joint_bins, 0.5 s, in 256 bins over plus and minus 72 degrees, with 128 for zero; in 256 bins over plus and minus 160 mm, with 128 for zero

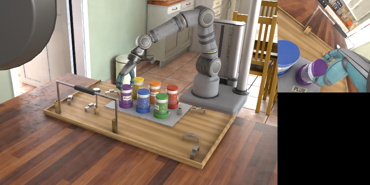R joints 19 8 -20 107 23 32 -34, 449 -249 113, -2 -2 -100, 94 -35 -1, 47, tips 13 12 105, 21 72 105, 5 71 105. Torso joints 533. Base. Camera 1581 474 705, -78 -46 -42, -51 86 2

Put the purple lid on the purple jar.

127 126 127 127 125 130 131 208 127 106 130 129 141 128 128 142 129 128 128 128 128
